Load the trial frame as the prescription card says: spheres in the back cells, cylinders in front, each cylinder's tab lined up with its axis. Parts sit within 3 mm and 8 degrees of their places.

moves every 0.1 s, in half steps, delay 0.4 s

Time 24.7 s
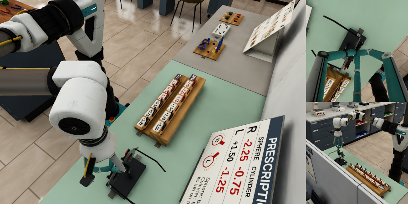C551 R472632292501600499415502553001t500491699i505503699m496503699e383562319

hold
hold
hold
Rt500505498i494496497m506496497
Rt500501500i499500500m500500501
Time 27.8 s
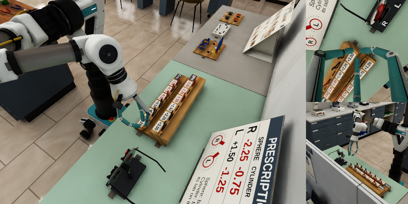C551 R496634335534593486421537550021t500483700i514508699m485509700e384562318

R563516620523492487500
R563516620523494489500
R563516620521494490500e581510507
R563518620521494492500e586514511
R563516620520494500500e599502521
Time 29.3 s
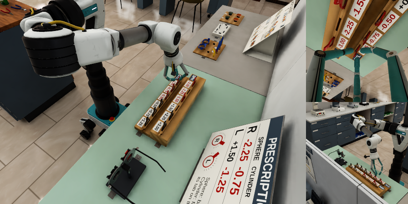C551 R536647411524593528416505554021t500483700i514508699m485509700e449558335

hold
hold
hold
hold
Rt500506500i496498501m505497500
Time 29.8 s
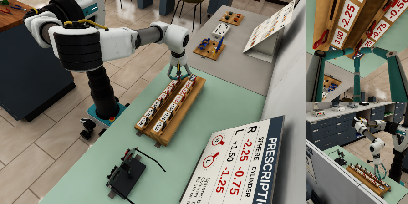C551 R540653418518594529416500554021t500483700i514508699m485509700e457560341

hold
Rt500506499i496498500m505497499
Rt500506500i495497500m505497500
Rt500506500i495497500m505497500
Rt500501500i495497500
Rt500504498i495497497m504497497
Rt500508496i491494495m508494495
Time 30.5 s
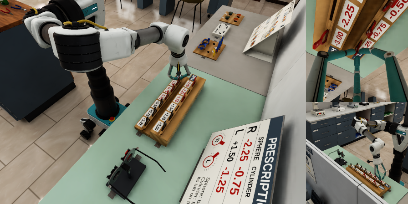C551 R540653417519594529416500554011t500489700i511506700m490506700e457560341

Rt500513495i489492494m511492494
Ri491492495
R500488502
R500472502t500510496i492491496m509491496
R493448495500500496500
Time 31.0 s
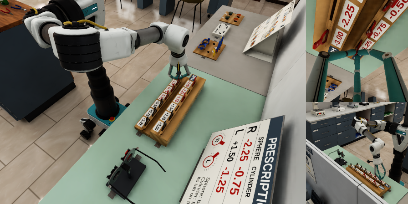C551 R540653417519594529416500554003t500491700i506505699m494505699e457560341

R482428482499500490500i489492495m510493495
R467422459496500480500e423462456
R453432437493500469500e393466441
R441448422488502463500
R432464413484502462500
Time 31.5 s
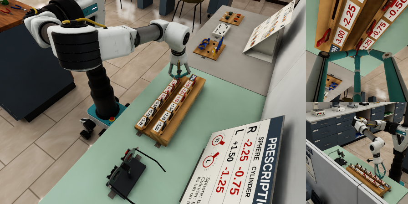C551 R540650417519594529416500554001t500492699i505504698m495504698e456559341

R428474407479504472500
R429480403474506487500e391496459
R431484399472508501500e411484477
R435484398469510509500e426476488
R433486399467510516500e437476495
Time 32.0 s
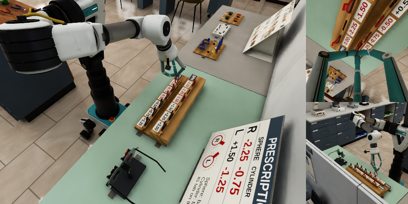C551 R531637403539589523419522554001t500492699i505504698m495504698e435553329

R433486399468512520500e445476498
R432484397466512520500e452478501
R432484397466512520500e456480503
R433486399464512520500
R435486398464512522500
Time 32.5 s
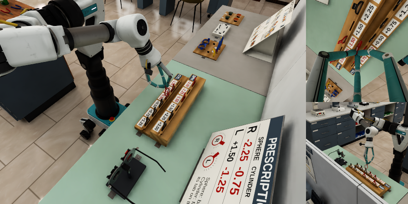C551 R518633382543590505422534552001t500492699i505504698m495504698e415550323

R434486396464512522500
R434488396466512520500e464498498
R434488396468512520500e461506494
R434488396470512519500e460528486
R436486394477510525500
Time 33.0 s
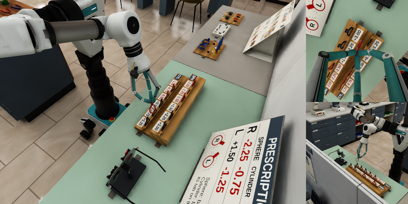C551 R501631355528593477421536550001t500492699i505504698m495504698e406546324

R438488394487508532500
R442486396500506536500
R447490399512504539500
R451498401518502536500e477514494
R455510398519500530500e481518494
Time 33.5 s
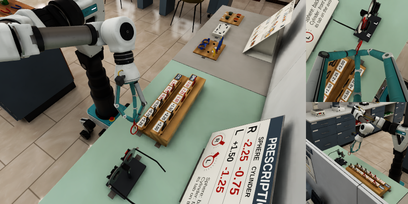C551 R486628331511589455420535549001t500492699i505504698m495504698e398549322

R466520413516500520500
R483528437509500511500
R496526466
hold
hold
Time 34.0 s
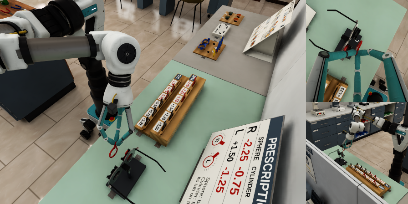C551 R474628311488591461416512552001t500492699i505504698m495504698e393552321

R500498504
hold
hold
R502498502
R504498500
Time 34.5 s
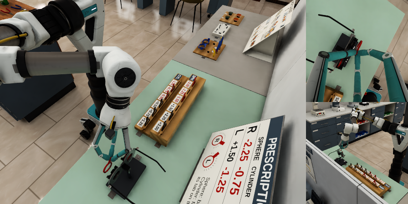C551 R471633300482592466415503553001t500492699i505504698m495504698e393555320

R508500497
R510502497
R512502497
R510504497
R508506499
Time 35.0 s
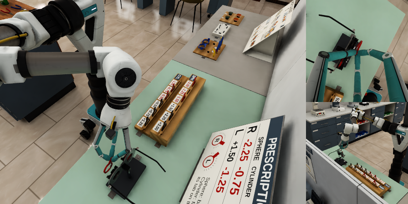C551 R471633300482592466415503553001t500492699i505504698m495504698e393555320

R504508500
R502510500
R500510502
R500512502
R500512504
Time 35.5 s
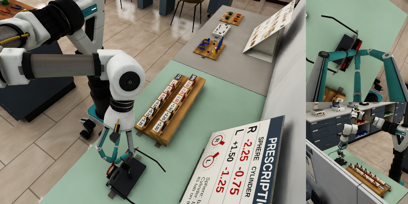C551 R473635299482592466415503553001t500492699i505504698m495504698e395555320

R498512504e497518494
R498512504e495524492
R498508502500500498500e493524493
Re493518495
hold
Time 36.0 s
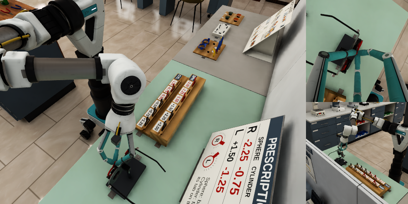C551 R474637298482592466415503553001t500492699i505504698m495504698e396556319

hold
hold
Rt500505498i495496498m505496498
Rt500499500i500500501m500500501
Ri501500500m499500500
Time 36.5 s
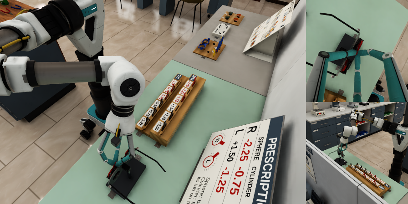C551 R474639298483592466415504553001t500492699i505504698m495504698e395559318

Rt500499500i501501500m499501500
Rt500498500i502501499m498501499
Rt500498500i503501500m497501500
Rt500493500i507503500m493503500
R500498504t500491501i507502501m493502501
Rt500490501
Rt500490502
R502490504t500490502
R505472510t500490502
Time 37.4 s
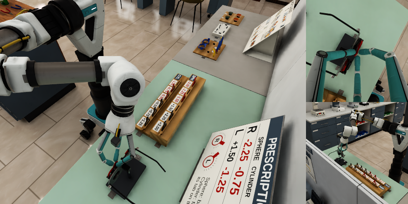C551 R474639298483592466415503553012t500488698i511508699m489508698e395559318

R515458531496500496500
R529452559489500489500t500493502i501500500
R540460588480500480500t500503500e517474508
R543474604475500473500t500506499
R546490614476498466500t500506499
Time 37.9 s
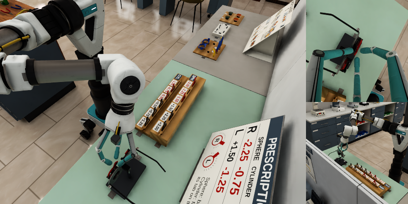C551 R474637299483592466415504553023t500479699i514508699m486508699e395559318

R551502617482496462500
R555508621494496464500e537496504
R557512621507494473500e547490509
R561512620518494480500
R561512620525492485500
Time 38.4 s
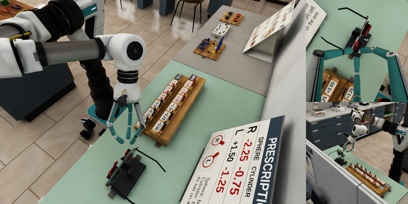C551 R482631315496588453417523551021t500482699i515508699m486508699e400554320

R563510620527492485500
R561512620527492487500
R563512620527492487500e556502512
R561514622527492487500e556506512
R563512620527492487500e556506514
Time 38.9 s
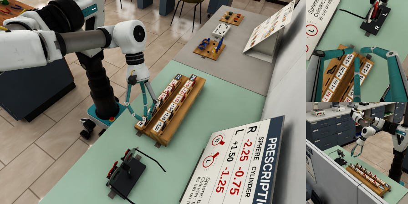C551 R498634343516590459421537549021t500483699i515508699m486508699e411552322

R563512620527492489500e560512516
R565512618528492497500e571510525
R565514616527494511500
R566516612525496525500
R566520606522498536500
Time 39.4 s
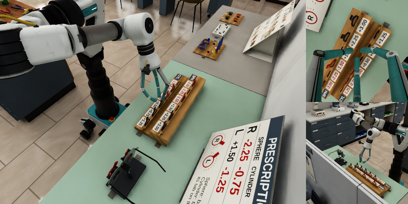C551 R512637369527594477422535552021t500483699i515508699m486508699e425552325

R561530600516498538500
R552546591512498533500e611528577
R538556570507500523500
R523556542503500512500
R508542519
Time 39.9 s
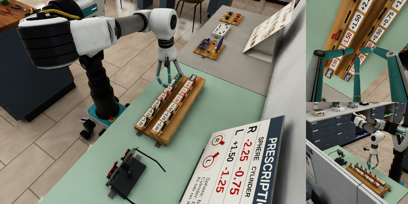C551 R526642394514599496417514554021t500483699i515508699m486508699e446553335

hold
hold
R498500502
R500498502500500500500
hold
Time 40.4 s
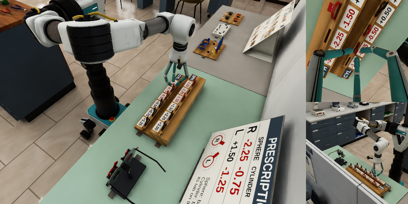C551 R532652405500600500416500554021t500483699i515508699m486508699e463559347

R500498502
Rt500502500i498499500m501499500
Rt500504500i496498500m503498500
Rt500504500i496498500
Rt500504500i496498500m503498500
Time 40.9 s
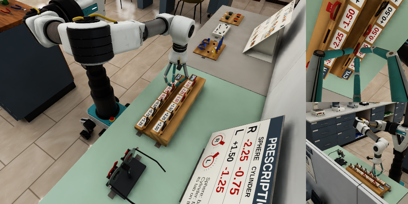C551 R531653405500600500416500554021t500483699i515508699m486508699e463560347

Rt500504500i496498500m503498500
Rt500504500i496498500m503498500
Rt500504500i496498500m504498500
Rt500501500i496497500
Rt500502499i498498499m501499499
Rt500506498i493496497m505496498
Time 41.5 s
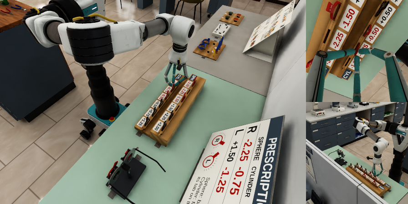C551 R531653405500600500416500554011t500488699i510506699m489506699e463560347

Rt500511496i489493495m510494496
Rt500512496i488492494m511492495
R498494502i489491495m511492495
R498478502t500511496i490491495
R496458500500500498500
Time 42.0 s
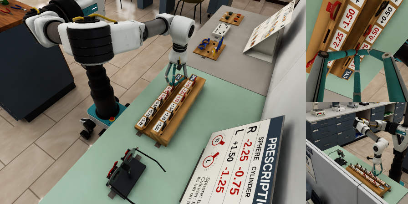C551 R531653405500600500416500554003t500491699i505504699m493504699e463560347

R486434485501500490500i490491495m509492495e461466476
R474420469500500482500e433460455
R458424444499500470500e396462429
R446440431500500460500e370480413
R439458418499500456500i491490495m509491496
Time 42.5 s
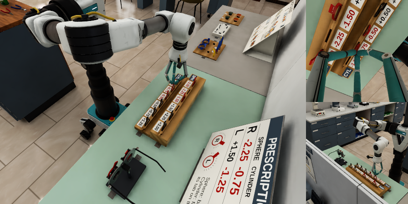C551 R531649405501600500416501554001t500492699i504504699m495504698e463559347

R432470413499498456500
R427478403498496464500
R426482395501496474500
R425482387502496484500e325546448
R427482385505496489500e325548463
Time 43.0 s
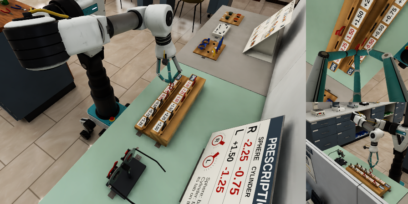C551 R523636391526597500419522554001t500491699i504504699m495503698e441552332

R425482383507494491500e329550480
R425484385507494493500e336554492
R425484383507494493500i492489495m508491496e341558503
R427484383507496493500e357556513
R427482383508496495500
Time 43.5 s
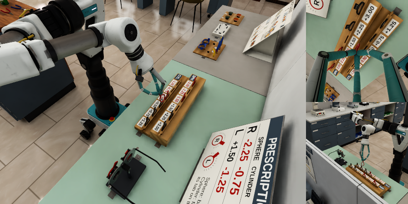C551 R510632370541591502422535552001t500491699i504503699m495503698e404561318

R427482383508496497500
R429482383513496507500
R435484384522496516500
R442486392529496525500
R449490397533498527500
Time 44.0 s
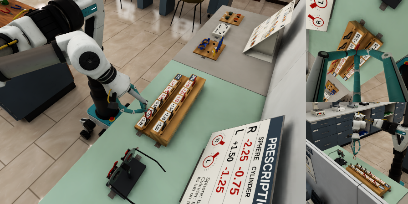C551 R493628342547588510422536551001t500491699i505503699m495503698e372573319

R453498398533498525500i493490496m507491496
R459510402528500521500e543480489
R474522422520500514500
R488528449509500509500
R497522476
